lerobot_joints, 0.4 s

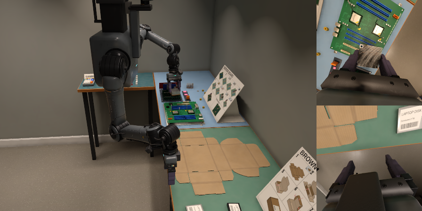R joints -3 -5 39 121 -5 -115 -48, 313 -448 97, 0 0 -100, 24 -97 0, 94. L joints 72 93 -92 132 -64 -6 -120, 295 372 153, 8 -20 -98, -91 -42 1, 60. Torso joints 498. Base. Camera 372 -1369 897, -10 89 -45, 99 11 -1
{"right_j1.pos": -3.1, "right_j2.pos": -5.1, "right_j3.pos": 38.5, "right_j4.pos": 120.7, "right_j5.pos": -5.0, "right_j6.pos": -114.9, "right_j7.pos": -48.0, "right_grip.pos": 100, "left_j1.pos": 71.7, "left_j2.pos": 93.1, "left_j3.pos": -92.0, "left_j4.pos": 131.7, "left_j5.pos": -63.7, "left_j6.pos": -6.0, "left_j7.pos": -120.0, "left_grip.pos": 63, "t1.pos": 497.8, "forward.pos": 0.0, "left.pos": 0.0, "turn_left.pos": 0.0}

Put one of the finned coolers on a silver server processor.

{"right_j1.pos": -3.2, "right_j2.pos": -5.2, "right_j3.pos": 38.5, "right_j4.pos": 120.7, "right_j5.pos": -5.0, "right_j6.pos": -114.8, "right_j7.pos": -48.1, "right_grip.pos": 100, "left_j1.pos": 73.1, "left_j2.pos": 79.7, "left_j3.pos": -95.7, "left_j4.pos": 133.7, "left_j5.pos": -62.7, "left_j6.pos": -10.8, "left_j7.pos": -119.6, "left_grip.pos": 57, "t1.pos": 498.3, "forward.pos": 0.0, "left.pos": 0.0, "turn_left.pos": 0.0}
